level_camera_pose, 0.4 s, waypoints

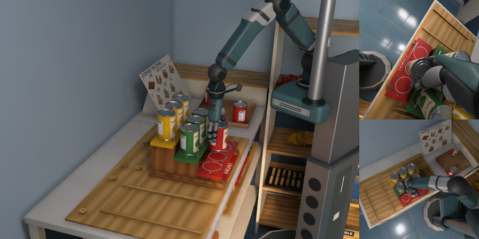R 182 763 1652, 31 80 51, -42 60 -68, 82, tips 17 35 126, 24 131 109, 4 134 117. Base. Camera 969, 0 41 91, 100 -1 0
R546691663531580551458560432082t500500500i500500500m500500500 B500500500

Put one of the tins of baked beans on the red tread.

R546699663531580551457560432067t503525492i499491506m500499501
